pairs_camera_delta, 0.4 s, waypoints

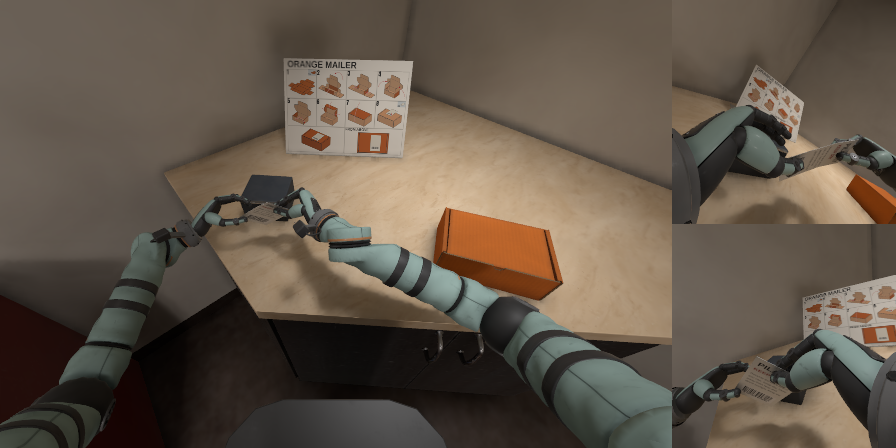R -126 -36 568, -88 12 46, 10 -90 43, 0, tips 13 33 104, 18 40 105, 4 44 105. L -213 -30 603, 100 2 3, 0 88 -47, 30, tips 12 -18 105, 18 -61 106, 4 -61 105. Base. Head 0 45. Camera 535, 0 -67 -74

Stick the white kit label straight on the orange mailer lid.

R: position x=+0 y=+0 z=+0 rotation rx=+0.0 ry=-0.1 rz=+0.1 thumb thumb_x=+2 thumb_y=+15 thumb_z=-6 index index_x=-2 index_y=-9 index_z=-4 middle middle_x=+0 middle_y=-4 middle_z=-2 | L: position x=-44 y=-1 z=-10 grip=-1 thumb thumb_x=+0 thumb_y=-1 thumb_z=+0 index index_x=+0 index_y=+0 index_z=+0 middle middle_x=+0 middle_y=+1 middle_z=+0 | base forward=+0 left=+0 turn_left=+0.0
